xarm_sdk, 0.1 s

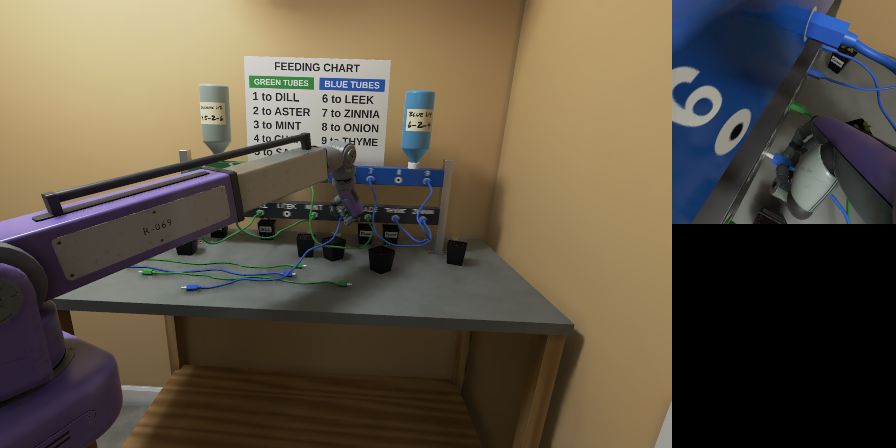R 836 -126 107, 15 59 -80, 39 -77 -50, 0, tips 18 36 105, 19 58 102, 7 31 74, -8 28 69, -16 29 62. Base. Camera -117 -544 402, 88 39 -28, 42 -91 3
arm.set_servo_cartesian([835.8, -126.1, 106.6, -147.7, -19.9, 14.3])
arm.set_gripper_position(0)
arm.move_thumb(18.2, 36.2, 104.8)
arm.move_index(19.4, 57.5, 102.5)
arm.move_middle(7.4, 31.4, 74.0)
arm.move_ring(-7.7, 28.2, 69.5)
arm.move_little(-16.5, 28.9, 62.0)
base.move(0.0, 0.0, 0.0)

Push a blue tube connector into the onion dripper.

arm.set_servo_cartesian([839.4, -124.4, 106.4, -147.7, -19.9, 14.3])
arm.set_gripper_position(4)
arm.move_thumb(19.9, 54.6, 91.1)
arm.move_index(23.0, 40.4, 89.9)
arm.move_middle(7.4, 31.4, 73.9)
arm.move_ring(-8.0, 28.1, 66.7)
arm.move_little(-15.3, 29.4, 64.3)
